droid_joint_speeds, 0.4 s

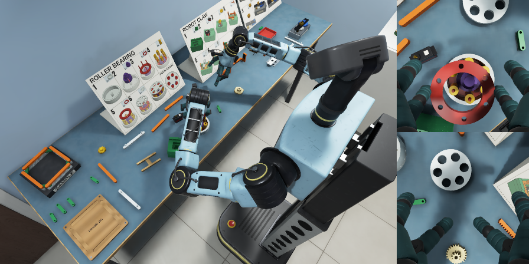R joints 49 44 -42 91 -110 83 -112, 570 -216 130, 25 32 -91, 79 -61 0, 112, tips 19 -66 131, 19 66 131, -19 22 131, -19 -21 131. L joints 48 21 -56 101 44 -86 109, 511 8 106, 32 -27 -91, -66 -75 -1, 98, tips 19 57 131, 19 -57 131, -19 -49 131, -19 48 131. Torso joints 699. Base. Camera 40 538 1030, 35 -41 -84, -76 -65 0

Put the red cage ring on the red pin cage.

[0.00, 0.00, 0.00, 0.00, 0.00, 0.00, 0.00, 0.00, 0.000, 0.000, 0.000, 0.000, 0.000, 0.000, 0.000, 0.000, 0.000, 0.000, 0.000, 0.000, -0.06, -0.02, -0.06, -0.08, -0.06, 0.12, -0.03, 0.12, 0.000, 0.000, 0.000, 0.000, 0.000, 0.000, 0.000, 0.000, 0.000, 0.000, 0.000, 0.000, 0.000, 0.000, 0.000, 0.000]
